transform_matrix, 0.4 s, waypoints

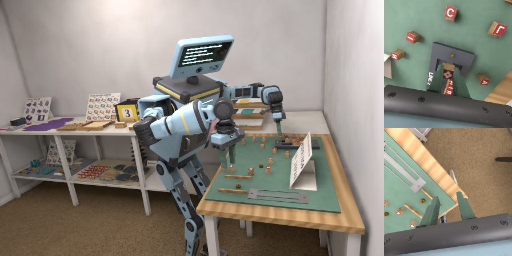R 540 -373 214, 0 1 -100, -14 -99 -1, 36. L 440 325 98, 13 -8 -99, -40 91 -13, 19. Base. Camera 1053 -1118 633, -64 71 -29, 76 64 -11
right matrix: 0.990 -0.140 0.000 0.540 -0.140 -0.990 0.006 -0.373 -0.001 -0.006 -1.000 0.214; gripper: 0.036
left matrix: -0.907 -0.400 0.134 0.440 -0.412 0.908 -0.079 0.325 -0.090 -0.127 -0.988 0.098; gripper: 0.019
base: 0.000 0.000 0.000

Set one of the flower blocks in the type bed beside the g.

left matrix: -0.911 -0.384 0.150 0.443 -0.399 0.913 -0.087 0.353 -0.103 -0.139 -0.985 0.091; gripper: 0.000
